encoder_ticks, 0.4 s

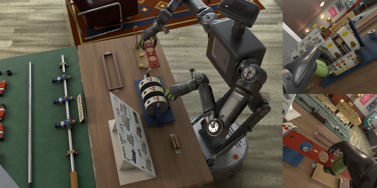R joints 65 91 -56 136 67 -75 57, 379 -343 1056, -1 1 -100, 99 -14 -1, 52, tips 15 14 124, 24 81 125, 6 81 125, -10 43 56, -22 42 51. L joints 48 22 -90 130 -15 -99 82, 385 -13 931, 43 -9 -90, -89 13 -44, 12, tips 15 -34 124, 24 -61 125, 6 -60 125, -10 -40 63, -22 -39 57. Torso joints 456. Base. Camera 884 1036 2392, -19 -60 -77, -94 35 -4
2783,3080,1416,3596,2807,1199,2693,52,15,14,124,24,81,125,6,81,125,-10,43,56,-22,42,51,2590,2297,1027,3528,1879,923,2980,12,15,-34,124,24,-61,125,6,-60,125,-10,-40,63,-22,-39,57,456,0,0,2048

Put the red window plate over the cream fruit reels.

2783,3080,1416,3596,2807,1201,2693,37,17,37,120,23,69,124,6,69,123,-11,42,56,-21,41,52,2615,2285,1052,3572,1914,870,2957,12,14,-34,124,24,-60,125,6,-60,125,-10,-40,66,-22,-40,59,457,0,0,2048
